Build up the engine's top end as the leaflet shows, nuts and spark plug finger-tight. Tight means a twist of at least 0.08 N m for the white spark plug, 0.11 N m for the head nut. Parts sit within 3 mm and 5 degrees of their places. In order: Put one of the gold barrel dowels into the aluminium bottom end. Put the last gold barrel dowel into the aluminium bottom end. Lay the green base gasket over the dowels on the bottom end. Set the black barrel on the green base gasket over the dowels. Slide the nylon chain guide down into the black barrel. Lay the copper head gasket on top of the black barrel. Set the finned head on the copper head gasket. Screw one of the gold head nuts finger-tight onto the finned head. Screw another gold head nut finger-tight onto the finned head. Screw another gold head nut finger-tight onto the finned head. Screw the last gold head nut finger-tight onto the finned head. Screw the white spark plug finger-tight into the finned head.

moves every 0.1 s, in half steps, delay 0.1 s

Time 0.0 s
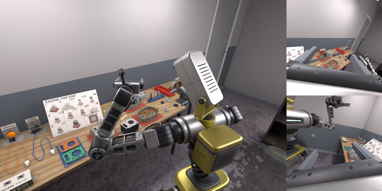C528 R560630485425507434437461567110e641669480 L484575436506507600600497494110e452638376

hold
B502500503
B508500511
B517500523
B526501535
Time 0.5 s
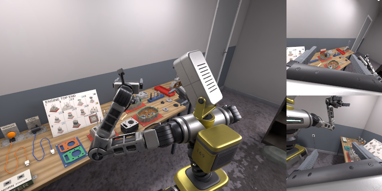C528 R557630487427507432436460565110e640669482 L482575435504507600600497497110e452638375

B534502545
R496500500 L498500500 B540502555
B546502563
L498500500 B551503569
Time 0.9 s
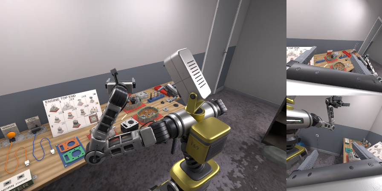C528 R536630496437507422427461555110e621669501 L470575434489507599599497511110e449638371

L498502500 B555504574
B557504578
B558504579
B558504579
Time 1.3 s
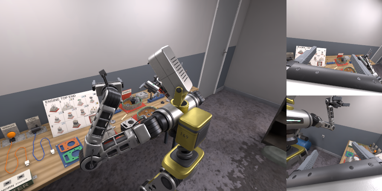C528 R502630504456507410416461538110e585669528 L451576429467507594594497533110e445638363

B556504577
B553504574
B550504568
B545503561
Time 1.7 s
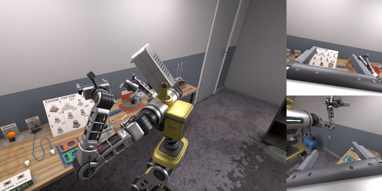C528 R467630504478507403410461518110e541669546 L434576420447507584585497553110e443638354

B538502552
R502500500 B531501543
B524501533
B516500522
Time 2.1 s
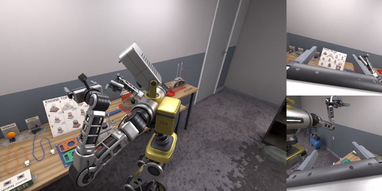C528 R444630500493507401408461504110e509669553 L424576412435507576576497565110e443638347

B507500510
R504498502 L502498502
hold
hold
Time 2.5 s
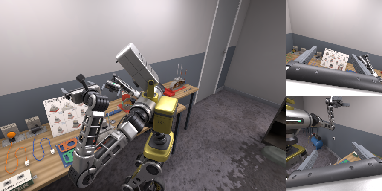C528 R440630499495507400408461501110e501669554 L422575410433507574574497567110e443638345

hold
hold
R495528520508508496460
R488556542518516493460
R483576559523522487460
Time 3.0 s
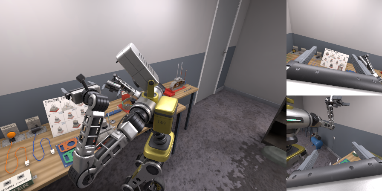C528 R440632500493509401408462503096e502669555 L422575410433507574574497567110e443638345

R481584567527526485460
R481588571529530483460
R481588573529532481489
R481590575529532477500
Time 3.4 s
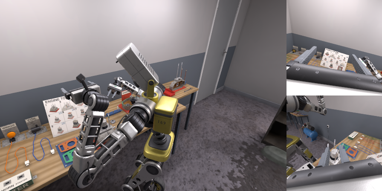C528 R436649514477529407406470514028e513667561 L422575410433507574574497567110e443638345

R481588575529534477500
R481586577527536475500
R483586577527538475500
R483586579525538473500
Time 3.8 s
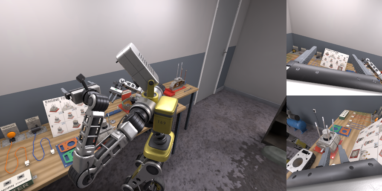C528 R433668531463552423407482533026e521663565 L422575410433507574574497567110e443638345

R485584579523538473500
R485582581521536473500
R485582581521536473500
R487582580519536475500e484504495
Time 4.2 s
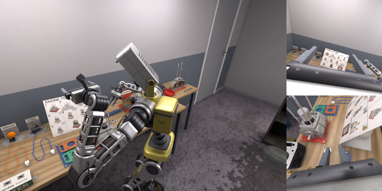C528 R429687548457571445417493555026e523661567 L422575410433507574574497567110e443638345

R487578576515534477500
R489566566513528481500
R492552552511522484500
R497530530506512490500
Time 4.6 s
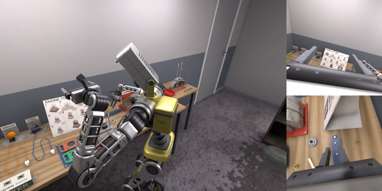C528 R427703564460584464432499573026e519661566 L422575410433507574574497567110e443638345

hold
hold
hold
hold
hold
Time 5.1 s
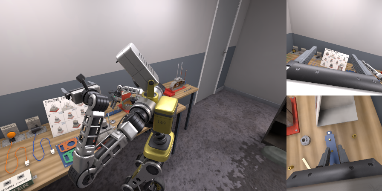C528 R427707568462587468436500577026e517661566 L422575410433507574574497567110e443638345

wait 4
R493510484
R485518469
R484524461500498500500
R484524463
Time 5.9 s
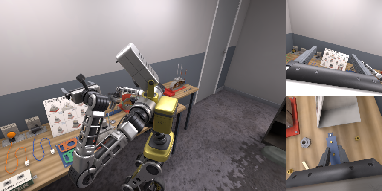C528 R425709564462587468436500577026e516663565 L422575410433507574574497567110e443638345

R481532469500498500500
R483536481
R488526492
hold
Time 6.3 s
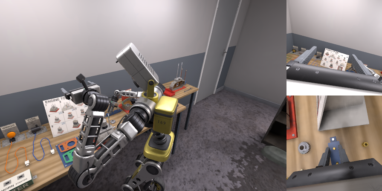C528 R421716558462587467435500576026e513666562 L422575410433507574574497567110e443638345

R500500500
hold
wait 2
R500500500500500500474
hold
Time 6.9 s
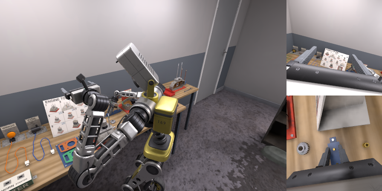C528 R421717558462587467435500576026e512666561 L422575410433507574574497567110e443638345

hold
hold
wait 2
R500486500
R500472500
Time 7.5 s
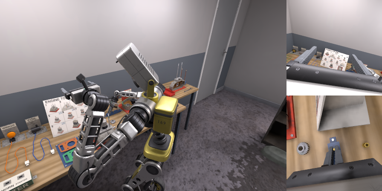C528 R421717558462587468435500576006e512666561 L422575410433507574574497567110e443638345

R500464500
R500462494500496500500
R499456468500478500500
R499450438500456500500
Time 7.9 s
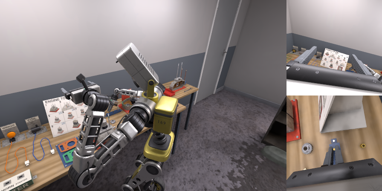C528 R421710558462587467434500575008e512664563 L422575410433507574574497567110e443638345

R500454412498440500500
R500462398498434500500
R500470394500430500500e435498471
R500472394500428500500
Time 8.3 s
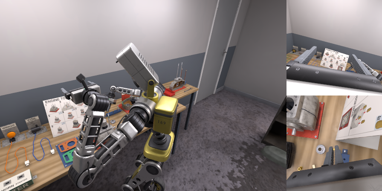C528 R420700541478586455410500544006e504662562 L422575410433507574574497567110e443638345

R500476396500428500500
R500478400500428500500
R500480400500428500500
R500480398500430500500e424468449
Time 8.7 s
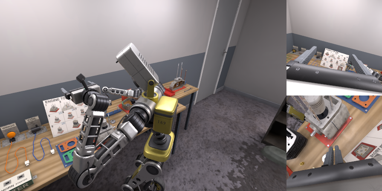C528 R420695519504587450400500491006e488660554 L422575410433507574574497567110e443638345

R500482406500438500500e432456455
R499484420500448500500e442454460
R499488436498460500500e454462462
R498492450498468500500e466476463
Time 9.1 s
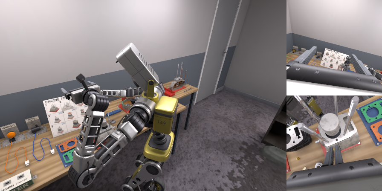C528 R420691499526587458415500447006e473651544 L422575410433507574574497567110e443638345

R499496472500482500500
hold
hold
hold
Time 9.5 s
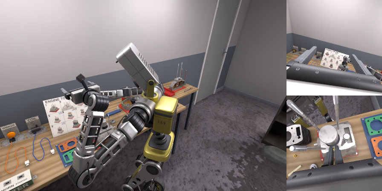C528 R419690492533587462424500435006e468648538 L422575410433507574574497567110e443638345

hold
hold
R500500500
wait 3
R506502500
R510504502500498502500
R508504502
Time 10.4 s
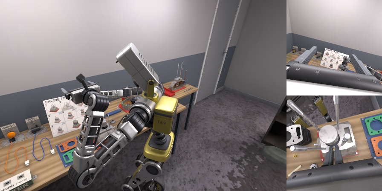C528 R420690492533587462424500435006e469648539 L422575410433507574574497567110e443638345

R504502500500500500500
hold
R500500500
hold
R498506500
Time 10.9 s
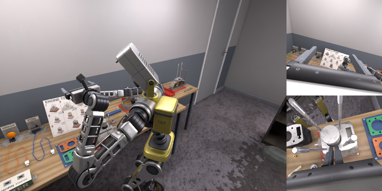C528 R421691492532587462424500435006e470649540 L422575410433507574574497567110e443638345

R498512500
R500518500
R500518500
R500512500
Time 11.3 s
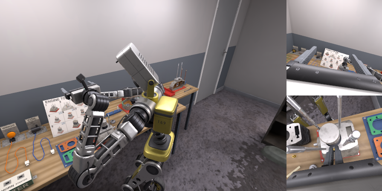C528 R421693492532587462424500435006e470650539 L422575410433507574574497567110e443638345

hold
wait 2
R500504500
R500508500
R500508500
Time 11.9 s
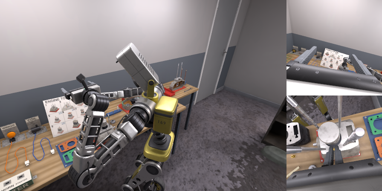C528 R421695492532587462424500435006e470651539 L422575410433507574574497567110e443638345

hold
hold
hold
R498500500500500498510 L500500500500500500460
R498500500500500498507 L500500500500500500460
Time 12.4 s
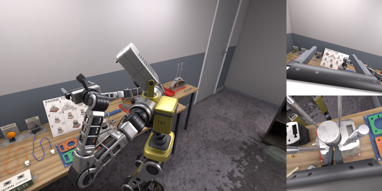C528 R421696492532587462424500435006e470651539 L422575410433507574574497567110e443638345

L500500500500500500460
L500500500500500500460
L500500500500500500461
hold
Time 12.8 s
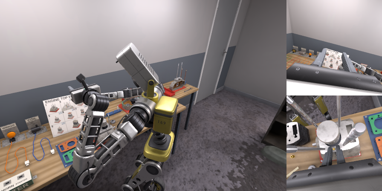C528 R421696492533586462424500435013e470651539 L422575410433507574574497567034e443638345

hold
hold
R502494500 L488514501498498498500
R502484500 L464538502492492494500
R492462510 L442560504487486487500
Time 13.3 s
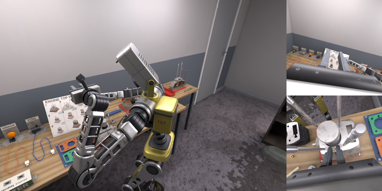C528 R421695492533586462424500435013e470651539 L421576410433508573573497568026e443639346

R479438523e486454509 L430576505485484483500
R479424533498512500500e491438530 L426584505483482483500
R488422542496530498500e512448551 L428588503483480481500
R504422550492548496500e537470570 L432590503483480479500
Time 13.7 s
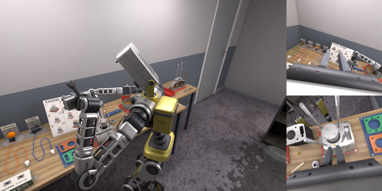C528 R418683496532586461422500437013e468642542 L407592411426523564565498576026e445645347

R518420559490560496500 L432592503483480477500
R529422563488566495500 L434594501485480477500
R535424564486568495500 L438594501485478477500
R535428564486570497500 L440594501485478477500
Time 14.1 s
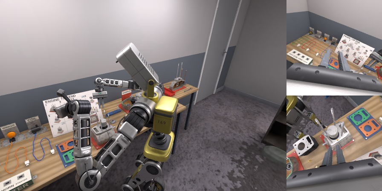C528 R421666508514583445403499474013e481638559 L392612412423542549553499585026e447648346

R535432566486572497500 L442594500487480475500
R535434566486572499500e610492557 L444596500489482476500
R535436566486572501500 L444596502491482478500
R535436566488572503500 L450588502493484482500
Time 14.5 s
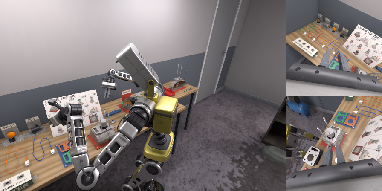C528 R429651522482577438404500527013e503636573 L380632413426559533540499592026e446646347

R535436568490570506500 L460572502493486486500
R537436570490570508500 L474548501496492490500
R537434572490572510500 L488522501
R539432574492572510500
